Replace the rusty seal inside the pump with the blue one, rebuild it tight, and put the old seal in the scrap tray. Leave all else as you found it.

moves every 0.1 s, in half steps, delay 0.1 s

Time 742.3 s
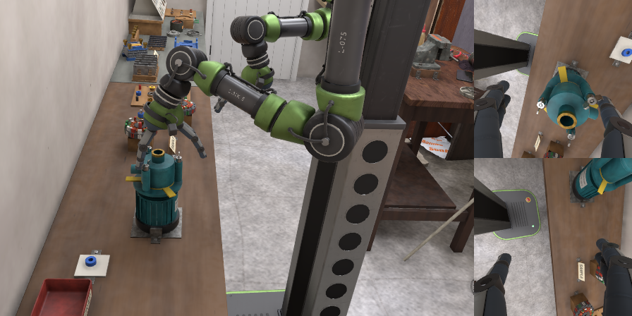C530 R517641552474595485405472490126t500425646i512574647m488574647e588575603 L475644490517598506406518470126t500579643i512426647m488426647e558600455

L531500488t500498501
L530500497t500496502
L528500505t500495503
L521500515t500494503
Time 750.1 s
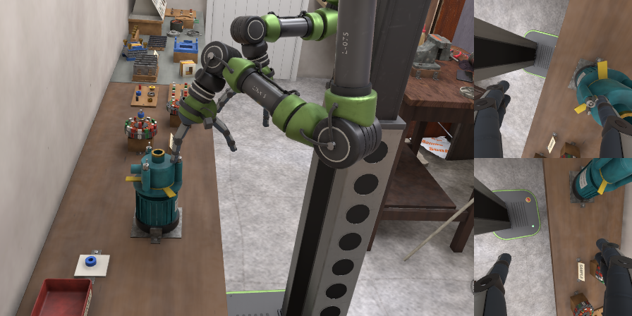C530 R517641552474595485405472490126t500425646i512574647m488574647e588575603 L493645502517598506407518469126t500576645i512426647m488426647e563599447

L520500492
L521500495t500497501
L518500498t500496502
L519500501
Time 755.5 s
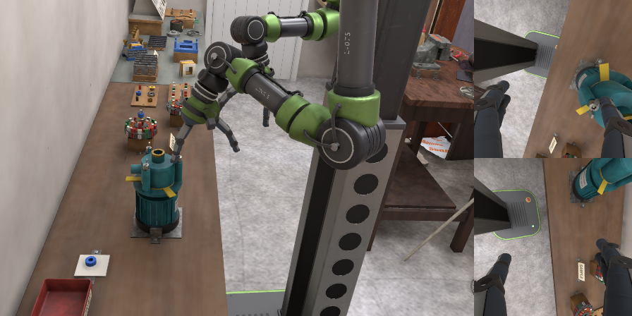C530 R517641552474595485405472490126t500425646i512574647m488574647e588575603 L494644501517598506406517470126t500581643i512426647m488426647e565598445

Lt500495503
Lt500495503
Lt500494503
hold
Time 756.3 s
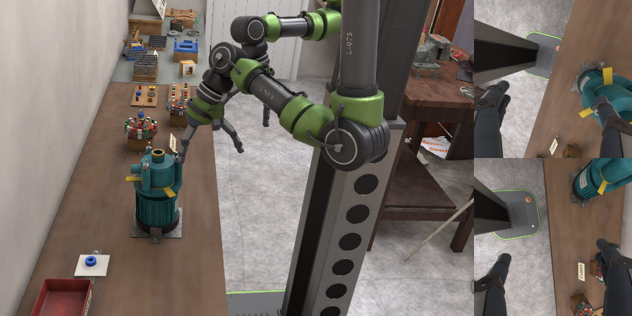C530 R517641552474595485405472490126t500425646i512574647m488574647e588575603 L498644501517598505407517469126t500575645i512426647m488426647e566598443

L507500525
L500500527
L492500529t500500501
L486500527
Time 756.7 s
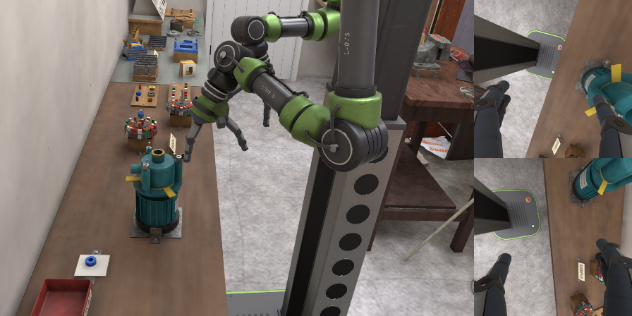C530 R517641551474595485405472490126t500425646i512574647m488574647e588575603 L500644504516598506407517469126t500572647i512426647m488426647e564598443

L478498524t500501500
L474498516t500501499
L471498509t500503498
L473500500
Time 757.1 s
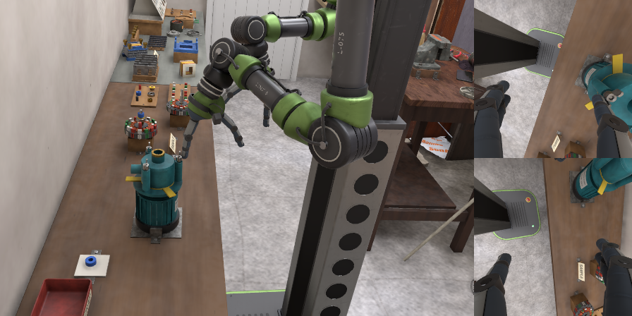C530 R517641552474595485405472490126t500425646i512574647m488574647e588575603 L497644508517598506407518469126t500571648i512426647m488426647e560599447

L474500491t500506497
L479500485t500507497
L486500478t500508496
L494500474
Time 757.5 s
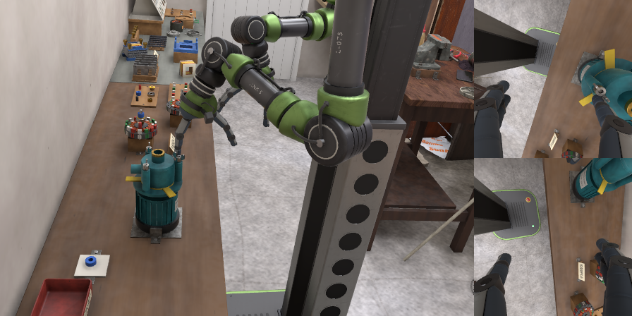C530 R517641552473595485405472490126t500425646i512574647m488574647e588575603 L492644508517598506407518469126t500572646i512426647m488426647e559600450

L502500470t500505498
L510500468
L518500471t500503499
L525500476t500501500
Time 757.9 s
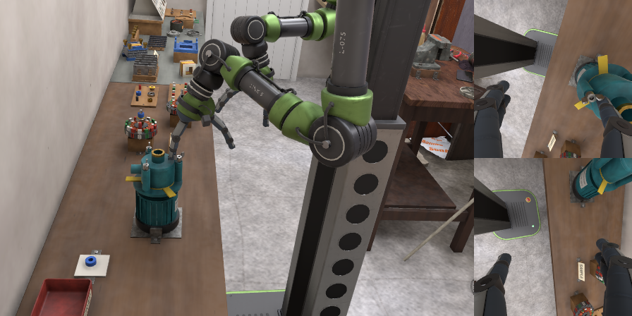C530 R517641552474595485405472490126t500425646i512574647m488574647e588575603 L492644504517598506406518470126t500578644i512426647m488426647e562599448

L526500481t500499501
L522500486t500497502
L521500495t500495502
L519500501t500496502
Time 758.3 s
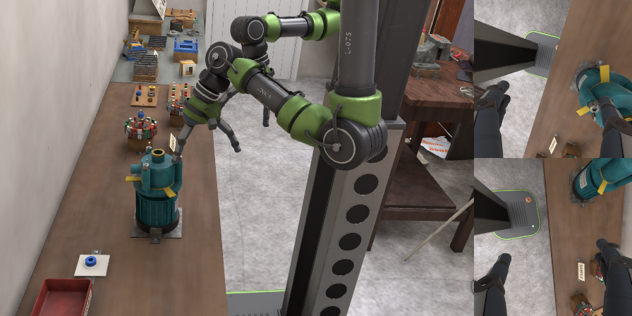C530 R517641552474595485405472490126t500425646i512574647m488574647e588575603 L496644500517598506406518469126t500579644i512426647m488426647e565598445

L519500508
L515500513
L512500518t500499500
L508500520
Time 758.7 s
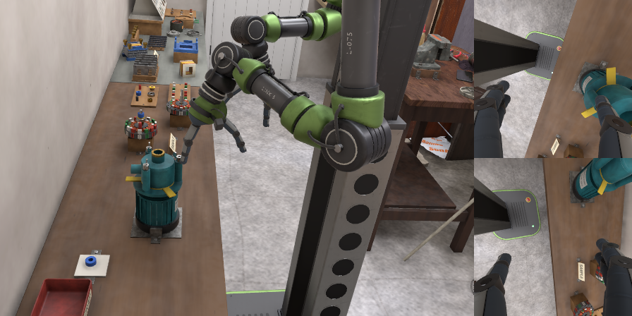C530 R517641552474595485405472490126t500425646i512574647m488574647e588575603 L499644501517598505407517469126t500576646i512426647m488426647e566598443

L502500521
L499500522
L495498521
L490498520
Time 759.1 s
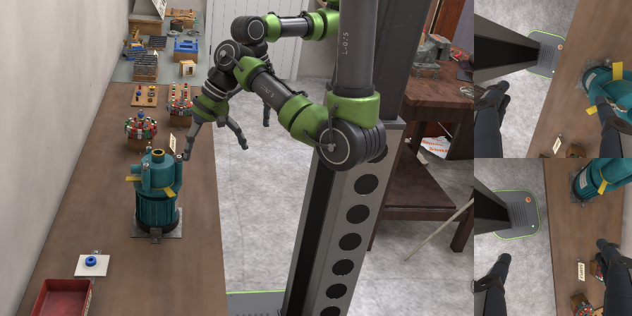C530 R517641552474595485405472490126t500425646i512574647m488574647e588575603 L500644505517598506407518469126t500575646i512426647m488426647e563598444

L486498517
L483500513
L481500509
L480500503
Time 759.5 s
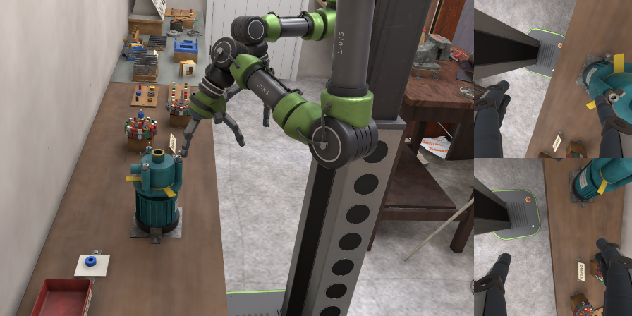C530 R517641552474595485405472490126t500425646i512574647m488574647e588575603 L498644509517598506407518469126t500575646i512426647m488426647e560599447

L486500502
hold
hold
hold
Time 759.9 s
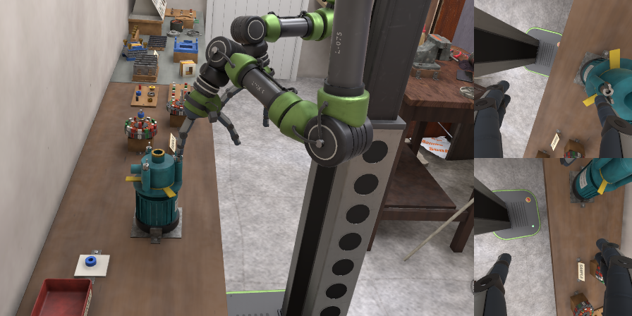C530 R517641552474595485405472490126t500425646i512574647m488574647e588575603 L495644510517598506407518469126t500575646i512426647m488426647e559600449

L504496501
L508490503
L505472503
L493458503
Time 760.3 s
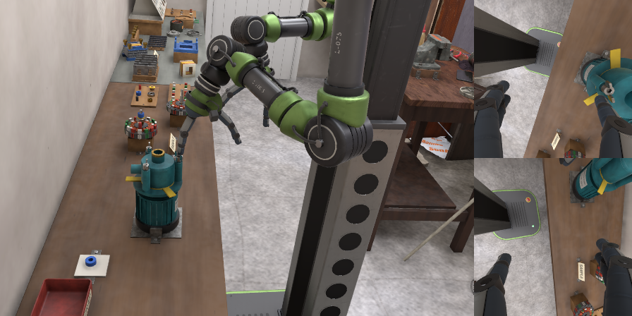C530 R517641552474595485405472490126t500425646i512574647m488574647e588575603 L496643510517598506407518469126t500575646i512426647m488426647e559600449

L463462503
L436476504
L415490506
L409498507
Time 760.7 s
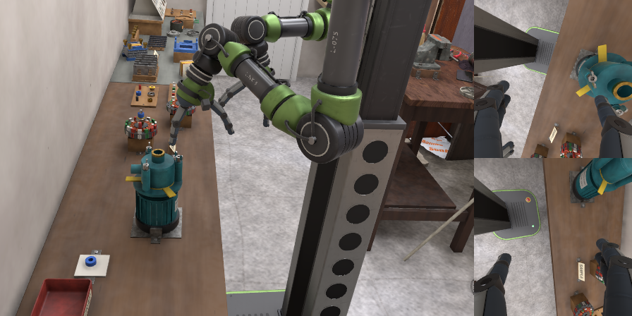C530 R517641552473595485405472490126t500425646i512574647m488574647e588575603 L488637511517598506407518469126t500575646i512426647m488426647e556600453

L412506506
L423512504
L450522501
L477530498
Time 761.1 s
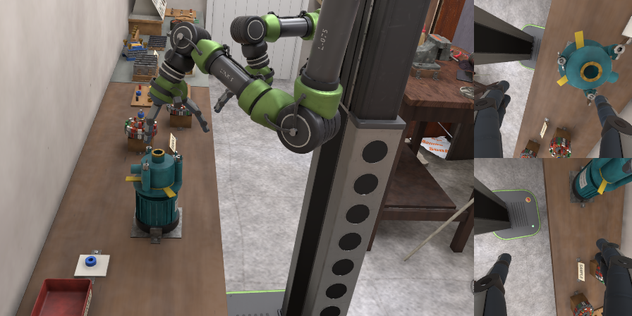C530 R517641552474595485405472490126t500425646i512574647m488574647e588575603 L474638512517598506407518469126t500575646i512426647m488426647e547601462

L497534498
L504528498
L510518497
L516508492
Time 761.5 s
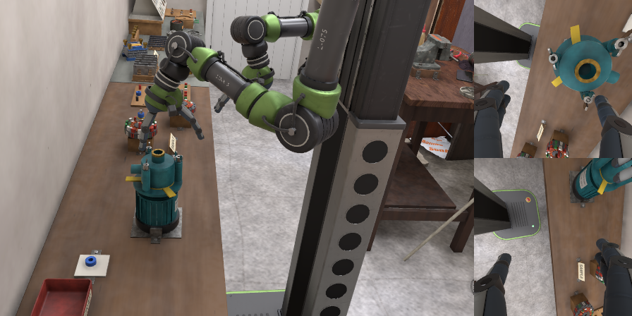C530 R517641552474595485405472490126t500425646i512574647m488574647e588575603 L471644512517598506407518469126t500575646i512426647m488426647e546601462

L520502490
L520500490
L520500492
L521500495
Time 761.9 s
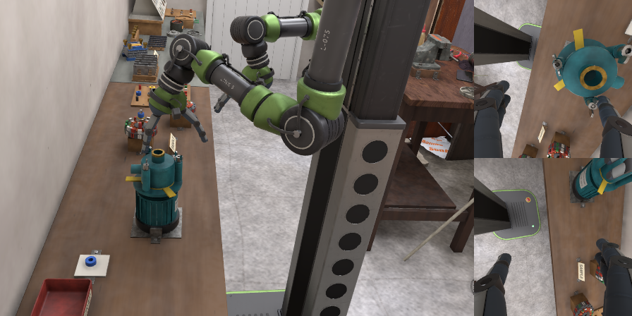C530 R517641552474595485405472490126t500425646i512574647m488574647e588575603 L474644510516598506406517469126t500577644i512426647m488426647e548601460

L521500498
L519500501t500496502
L517500504
L516500509t500495502
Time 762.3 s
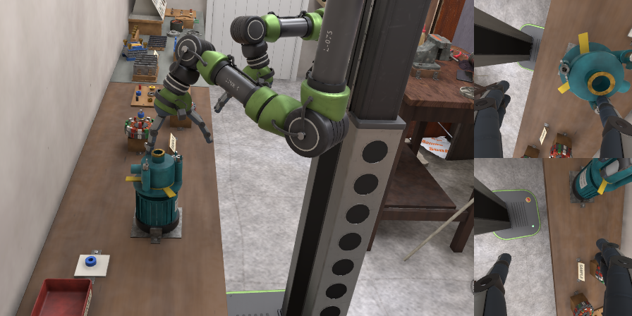C530 R517641552474595485405472490126t500425646i512574647m488574647e588575603 L477645510516598506407517469126t500577645i512426647m488426647e550601459

L512500511
L509500511
L506500509
Lt500497501
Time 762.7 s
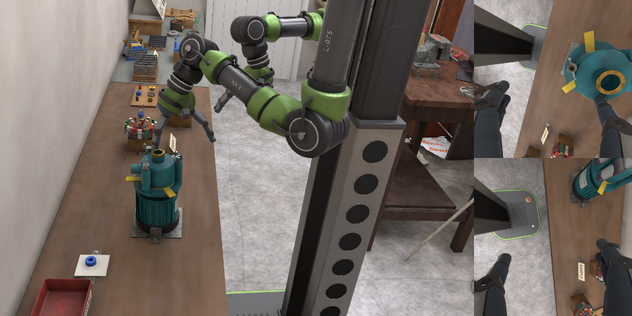C530 R517641552474595485405472490126t500425646i512574647m488574647e588575603 L479645512517598506407517469126t500575646i512426647m488426647e551601458

hold
Lt500498501
Lt500499501
hold
L499498509t500500501
L499500519t500501500
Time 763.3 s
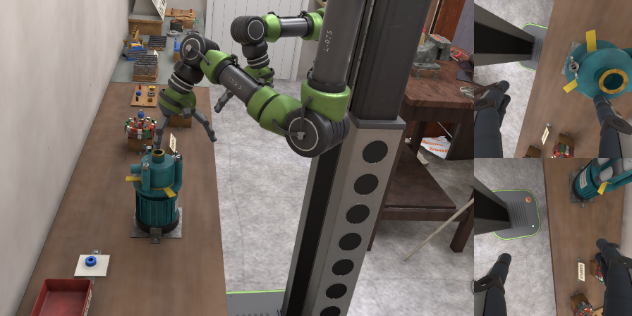C530 R517641552474595485405472490126t500425646i512574647m488574647e588575603 L479645512517598506407518469126t500573646i512426647m488426647e550601459

L493500524
L485500524t500500499
L478498521
L474498516t500501499
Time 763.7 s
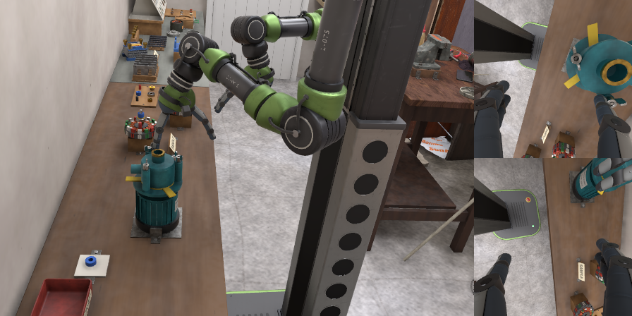C530 R517641552474595485405472490126t500425646i512574647m488574647e588575603 L478645516517598505407518468126t500573647i512426647m488426647e548601461

L471498509t500503498
L473500500t500505498
L474500491
L480500483t500507497
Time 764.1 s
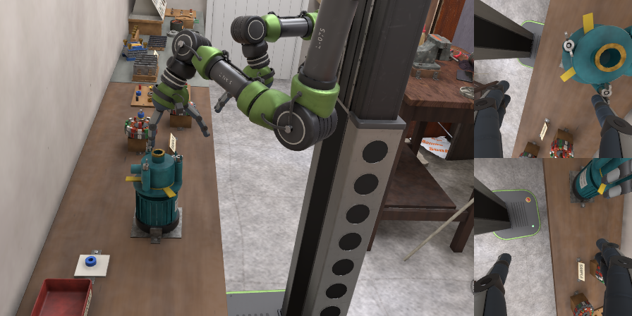C530 R517641552474595485405472490126t500425646i512574647m488574647e588575603 L474645518517598506407518469126t500570647i512426647m488426647e544601464

L487500476t500507497
L496500470
L505500469
L514498470t500503499
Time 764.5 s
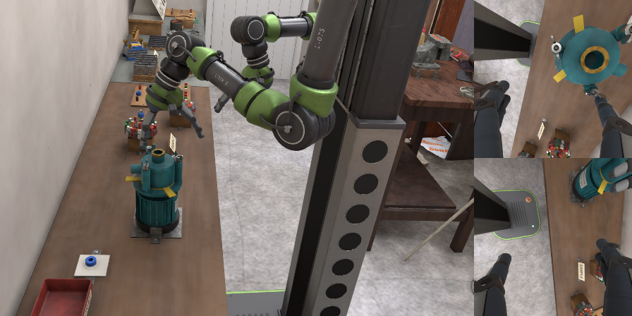C530 R517641552474595485405472490126t500425646i512574647m488574647e588575603 L471645515517598506406518469126t500576645i512426647m488426647e544601464

L519498474
L526500477t500500501
L529500484t500497501
L530500492t500495502
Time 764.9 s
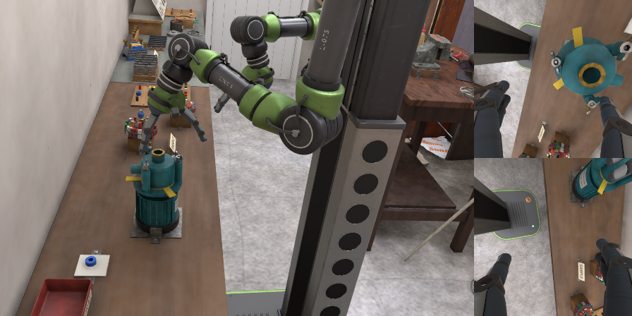C530 R517641552474595485405472490126t500425646i512574647m488574647e588575603 L474644511517598506406518470126t500581643i512426647m488426647e548601461

L528500503t500494502
L525500510t500494503
L519500518
L511500523t500495502
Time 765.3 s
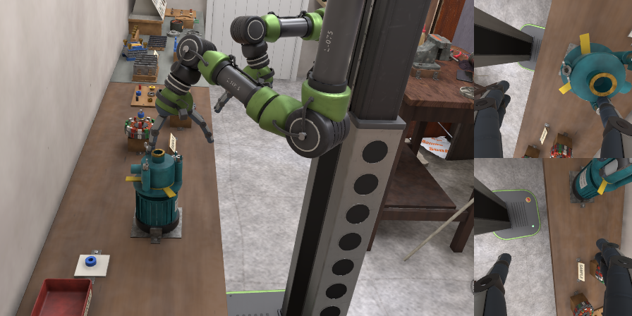C530 R517641552474595485405472490126t500425646i512574647m488574647e588575603 L478644510516598506407517469126t500578644i512426647m488426647e551601458

L500500527
L492500529t500496501
L484498526
L479498522
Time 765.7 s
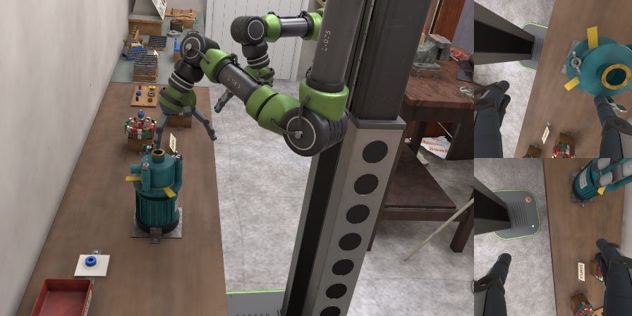C530 R517641552474595485405472490126t500425646i512574647m488574647e588575603 L479645515517598505407517469126t500574646i512426647m488426647e549601460

L474498516t500501500
L471498509
L473500500t500504499
L474500491t500505498
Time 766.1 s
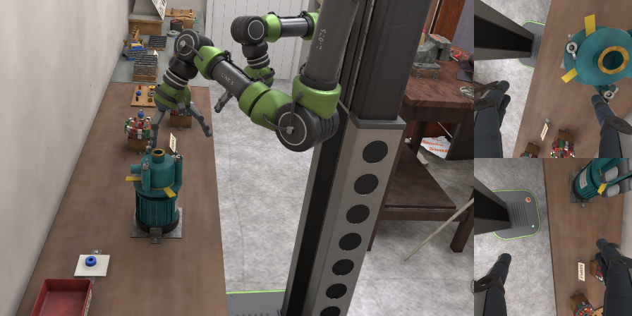C530 R517641552474595485405472490126t500425646i512574647m488574647e588575603 L475644518517598505407518469126t500570647i512426647m488426647e545601463

L480500483t500507498
L487500476t500508497
L495500472
L505500469t500505497
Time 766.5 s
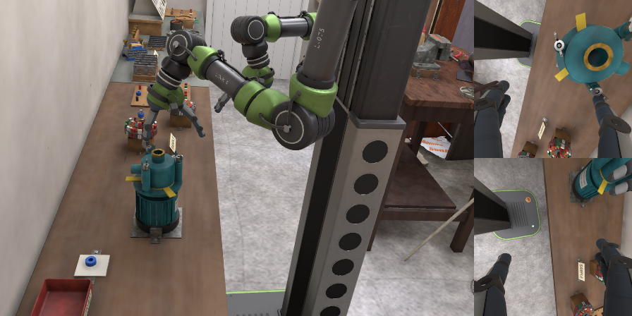C530 R517641552474595485405472490126t500425646i512574647m488574647e588575603 L471644516517598506407518469126t500573647i512426647m488426647e544601464

L512500469t500504498
L520498472
L526500477
L530500482t500499500
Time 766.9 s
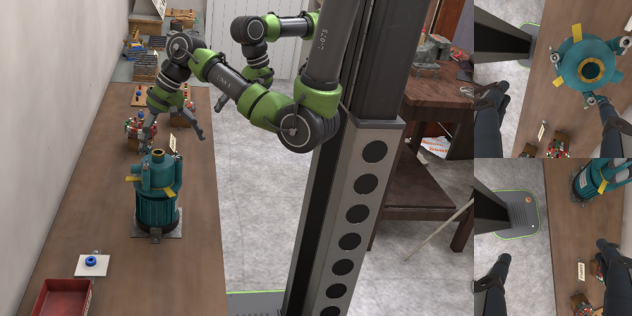C530 R517641552474595485405472490126t500425646i512574647m488574647e588575603 L472644512517598506406518470126t500579644i512426647m488426647e547601461

L531500490t500497501
L530500499t500495502
L525500510t500494503
L520500517t500494503
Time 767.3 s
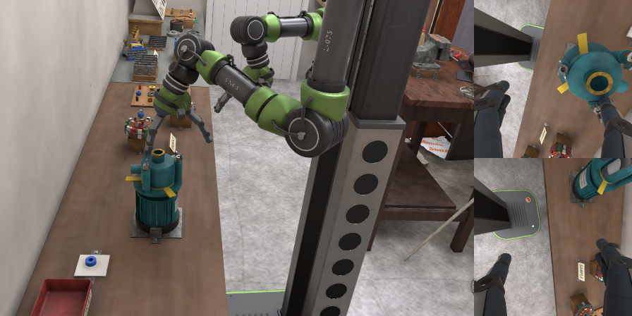C530 R517641552474595485405472490126t500425646i512574647m488574647e588575603 L477644510516598506406517469126t500580643i512426647m488426647e550601459

L511500523t500494503
L501500526t500494502
L493500527t500495502
L486500527
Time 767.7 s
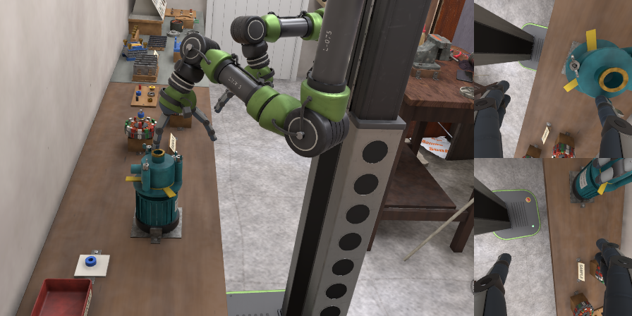C530 R517641552474595485405472490126t500425646i512574647m488574647e588575603 L480644513517598505407517469126t500575646i512426647m488426647e550601459

L479498522
L474498516t500501500
L471498509t500503499
L473500500t500505498
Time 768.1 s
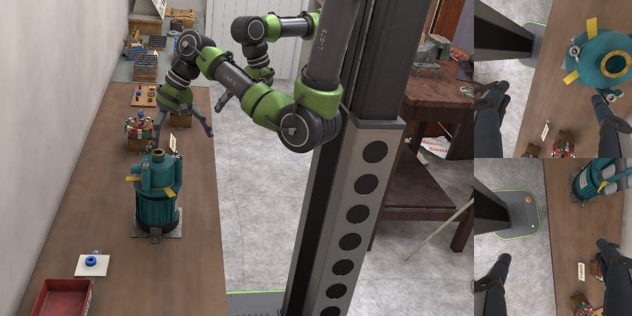C530 R517641552474595485405472490126t500425646i512574647m488574647e588575603 L476644518517598506407518469126t500570648i512426647m488426647e546601463

L474500491t500505498
L479500485t500507497
L487500476t500507497
L495500472t500507497
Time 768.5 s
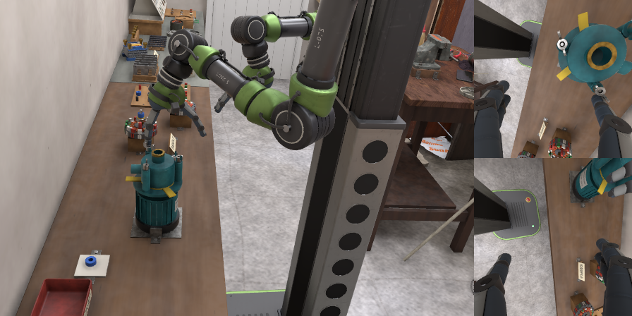C530 R517641552474595485405472490126t500425646i512574647m488574647e588575603 L472644517517598506407518469126t500572647i512426647m488426647e544601464

L505500469
L512500469t500505498
L520498472
L525500476t500501500
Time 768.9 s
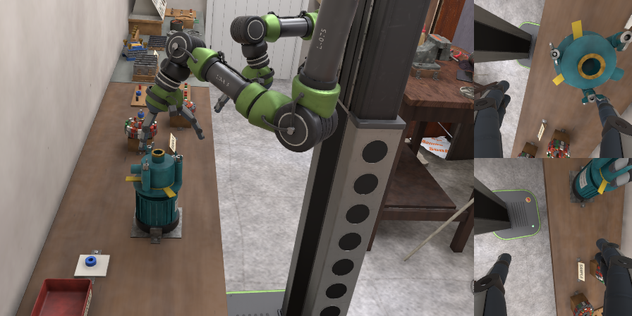C530 R517641552474595485405472490126t500425646i512574647m488574647e588575603 L472644513517598506406518470126t500578644i512426647m488426647e546601462

L526500481t500499501
L522500486t500496501
L522500493t500495502
L520498502t500496501
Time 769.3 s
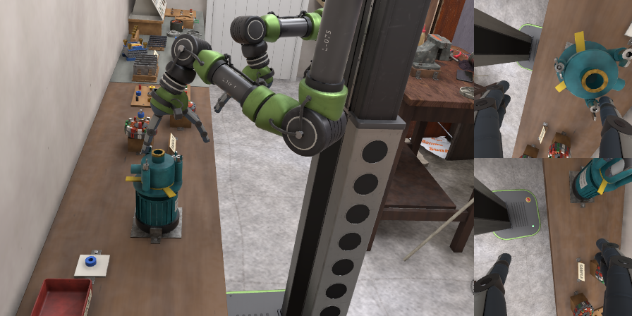C530 R517641552474595485405472490126t500425646i512574647m488574647e588575603 L475644510517598506406518469126t500579644i512426647m488426647e550601459

L519500511t500498501
L516500516
L512500518
L508498520
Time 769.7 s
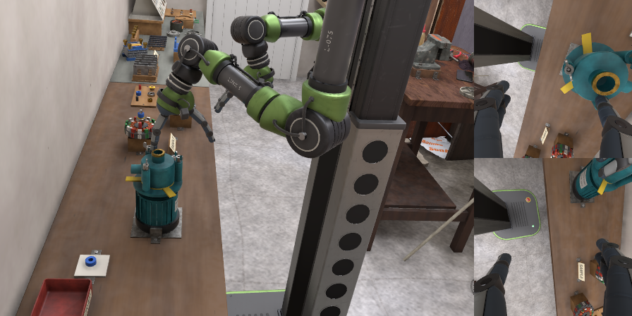C530 R517641552474595485405472490126t500425646i512574647m488574647e588575603 L479644511517598506407517469126t500575645i512426647m488426647e551601458

L503498524
L498498523
L490500520
L487500518
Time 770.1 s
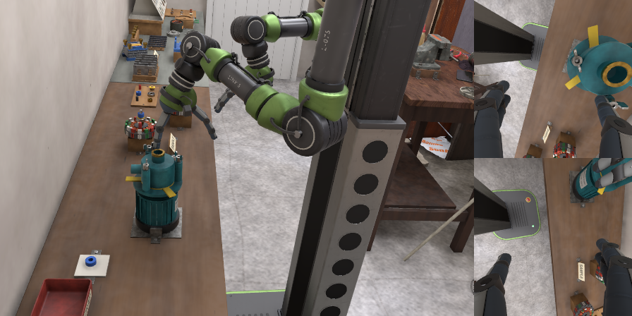C530 R517641552474595485405472490126t500425646i512574647m488574647e588575603 L479644515517598505407518469126t500575645i512426647m488426647e549601460

hold
L497498505
hold
hold
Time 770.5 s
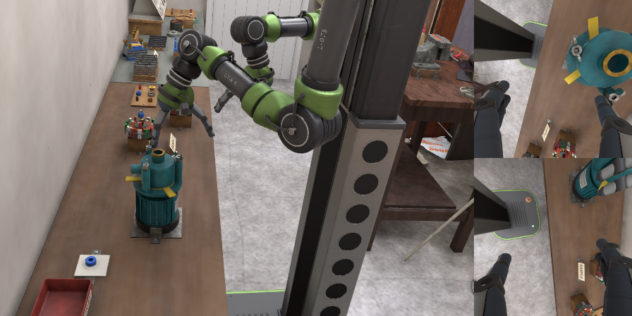C530 R517641552474595485405472490126t500425646i512574647m488574647e588575603 L478644518517598505407518469126t500575646i512426647m488426647e547601462

hold
L507498497
L510492497
L509472494
L501456488499498502500
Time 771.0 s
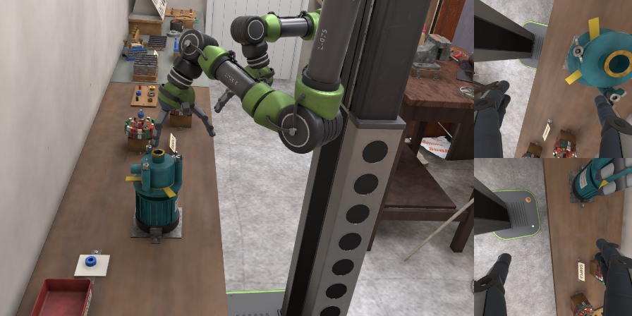C530 R517641552474595485405472490126t500425646i512574647m488574647e588575603 L479644518517598506407518469126t500575646i512426647m488426647e547601461

L488458469497494508500
L474470447495490511500
L466484431494488515500
L462490426493486517500
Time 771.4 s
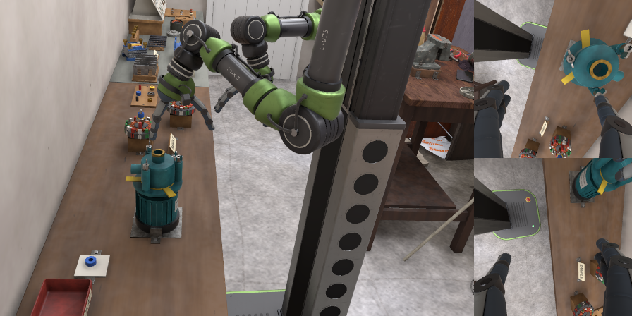C530 R517641552474595485405472490126t500425646i512574647m488574647e588575603 L477637513513599505407514466126t500575646i512426647m488426647e548601461

L465496428493486517500
L469496434494488515500
L478498452495492511500
L487498473
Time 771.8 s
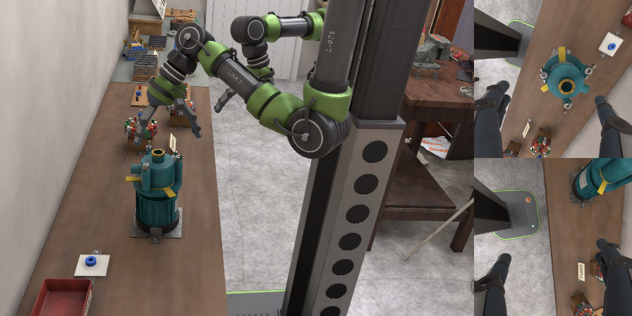C530 R517641552474595485405472490126t500425646i512574647m488574647e588575603 L470635500503600501409503458126t500575646i512426647m488426647e552601458

L495498489498498503500
hold
hold
hold
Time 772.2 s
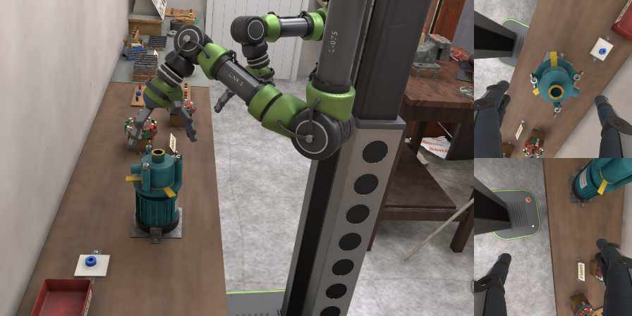C530 R517641552474595485405472490126t500425646i512574647m488574647e588575603 L468635496500600500410500456126t500575646i512426647m488426647e553601457

Lt500494500i500505500m500505500
Lt500481504i500517504m500517504
Lt500462507i500526506m500526506
Lt500462503i500526504m500526504
Lt500467499i500526502m500526502
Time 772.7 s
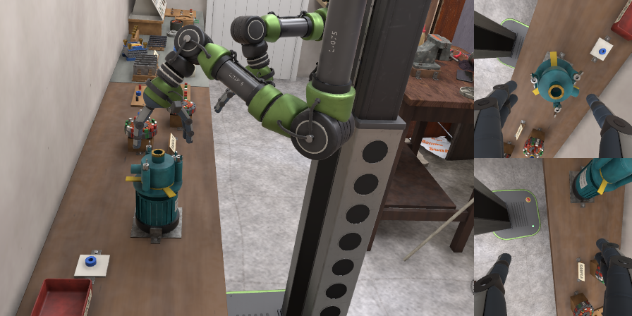C530 R517641552474595485405472490126t500425646i512574647m488574647e588575603 L468635497500600500410500456098t500556650i512441650m488441650e553601457

Lt500479495i500526499m500526499
Lt500486495i500522498m500522498
Li500516496m500516496
Lt500496498i500511496m500511496
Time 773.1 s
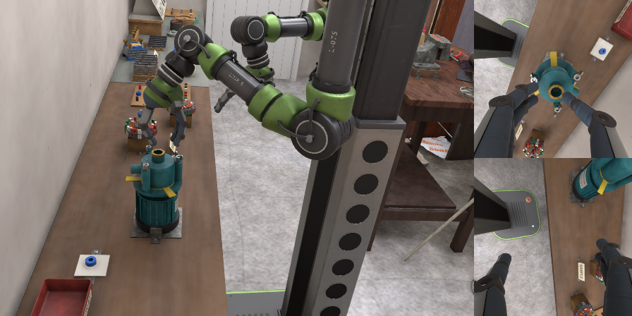C530 R517641552474595485405472490126t500425646i512574647m488574647e588575603 L468635497500600500410500456032t500521647i512473651m488473651e553601457

hold
Li500503498m500503498
hold
hold
L487488483500512500500
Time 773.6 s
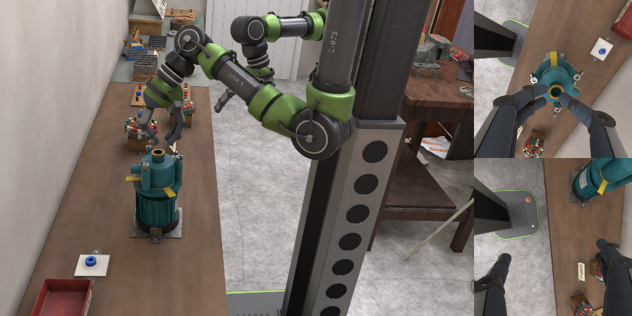C530 R517641552474595485405472490126t500425646i512574647m488574647e588575603 L468635497500600500410500456017t500518645i512484647m488484647e553601457

L474478467500526500500
L460484452500534500500
L455500446500538500500
L465528456500538500500
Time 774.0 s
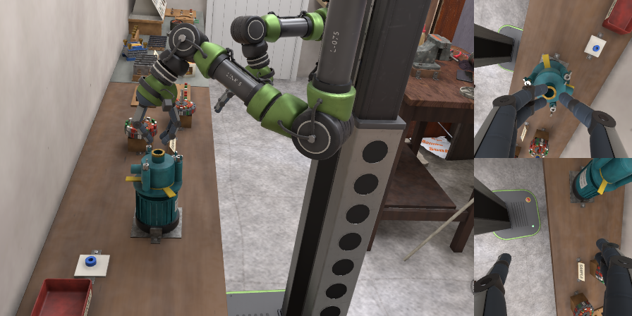C530 R517641552474595485405472490126t500425646i512574647m488574647e588575603 L464633492500600500405500468017t500518645i512484646m488484646e553601457

L480550473500534500500
L494562488500524500500
L500556497
L501546498
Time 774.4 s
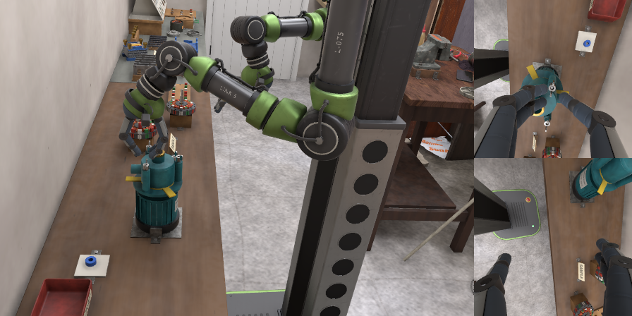C530 R517641552474595485405472490126t500425646i512574647m488574647e588575603 L459640486501600500401501488017t500518645i512484646m488484646e555601457

L502536501
L501522498
hold
L501502498
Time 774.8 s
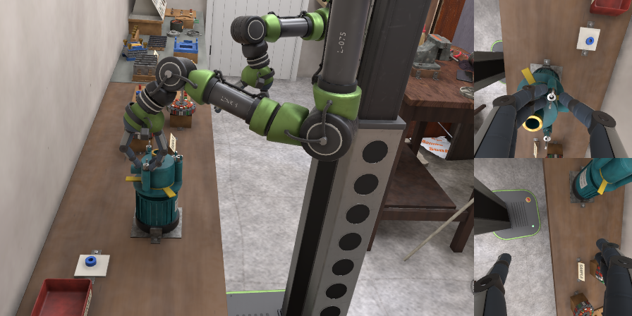C530 R517641552474595485405472490126t500425646i512574647m488574647e588575603 L459647486501600500401501490017t500518645i512484646m488484646e556600457

hold
hold
Lt500495500i500505500m500505500
hold
Lt500495500i500505500m500505500
